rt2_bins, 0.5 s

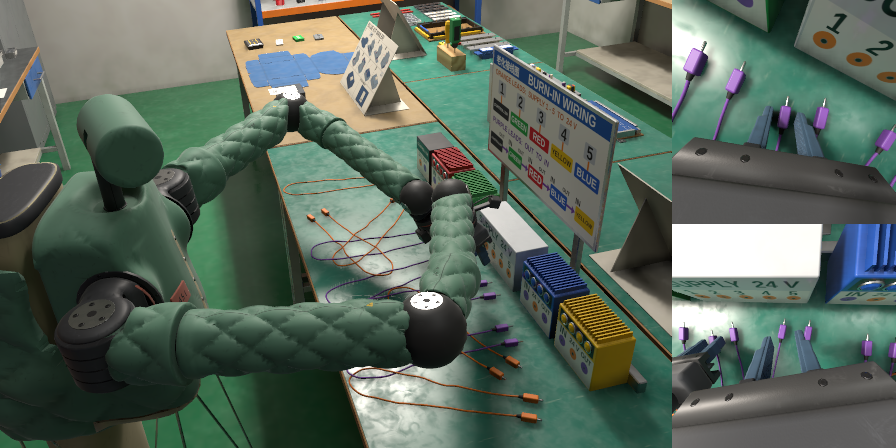R 809 234 104, 38 19 -91, 46 -89 0, 31. L 752 394 17, 38 18 -91, 43 -90 0, 31. Camera 517 -1076 1024, -3 85 -52, 100 -1 -7

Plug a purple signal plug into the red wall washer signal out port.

0 128 128 128 128 128 128 184 128 128 128 130 128 128 255
